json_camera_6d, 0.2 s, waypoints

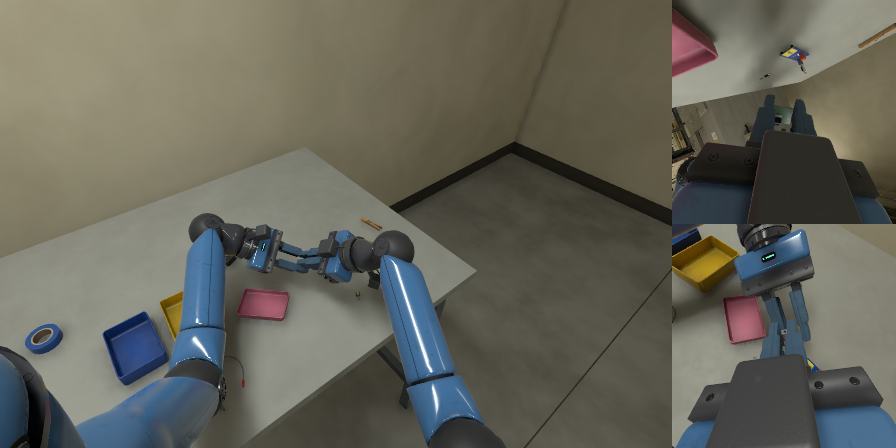R -65 78 792, -74 13 66, 26 -85 46, 9. L -76 90 846, 86 34 39, 22 -93 30, 24. Camera 711, 0 -75 -66
{"right": {"position": [-0.065, 0.078, 0.792], "rotation": [-0.620, -0.512, -0.594, 0.260, -0.849, 0.461], "gripper": 0.009}, "left": {"position": [-0.076, 0.090, 0.846], "rotation": [-0.466, 0.171, 0.868, 0.224, -0.927, 0.302], "gripper": 0.024}}

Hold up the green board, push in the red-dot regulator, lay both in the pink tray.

{"right": {"position": [-0.068, 0.074, 0.789], "rotation": [-0.540, -0.390, -0.746, 0.214, -0.921, 0.326], "gripper": 0.000}, "left": {"position": [-0.062, 0.089, 0.847], "rotation": [-0.466, 0.171, 0.868, 0.221, -0.927, 0.302], "gripper": 0.000}}
